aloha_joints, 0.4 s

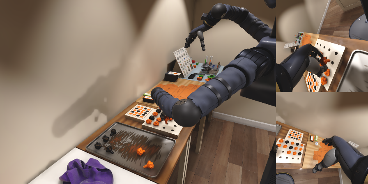R joints 120 15 -84 108 85 -96 93, 440 34 476, 0 0 -100, 100 0 0, 96, tips 15 -12 123, 21 106 124, 4 106 125, -13 107 122, -28 104 102. L joints 18 69 -39 110 99 -54 -88, 420 269 104, 31 -5 -95, 17 99 0, 20, tips 15 -22 124, 15 -70 126, 6 -44 65, -10 -42 58, -22 -41 53. Torso joints 838. Base. Camera -187 1017 673, 69 -60 -40, -66 -75 1
[0.320, 1.200, -0.685, 1.912, 1.725, -0.934, -1.534, 0.21, 0.015, -0.022, 0.124, 0.015, -0.070, 0.126, 0.006, -0.044, 0.065, -0.010, -0.042, 0.058, -0.022, -0.041, 0.053, 2.099, 0.258, -1.468, 1.885, 1.485, -1.675, 1.617, 1.00, 0.015, -0.012, 0.123, 0.021, 0.106, 0.124, 0.004, 0.106, 0.125, -0.013, 0.107, 0.122, -0.028, 0.104, 0.102, 0.838, 0.000, 0.000, 0.000]

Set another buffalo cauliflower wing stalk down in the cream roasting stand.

[0.309, 1.045, -0.715, 1.864, 1.629, -0.844, -1.743, 0.05, 0.016, -0.026, 0.123, 0.016, -0.066, 0.124, 0.006, -0.044, 0.064, -0.011, -0.043, 0.056, -0.021, -0.041, 0.052, 2.099, 0.258, -1.468, 1.886, 1.485, -1.675, 1.618, 1.00, 0.015, -0.012, 0.123, 0.021, 0.106, 0.124, 0.004, 0.106, 0.125, -0.013, 0.107, 0.122, -0.028, 0.104, 0.102, 0.838, 0.000, 0.000, 0.000]
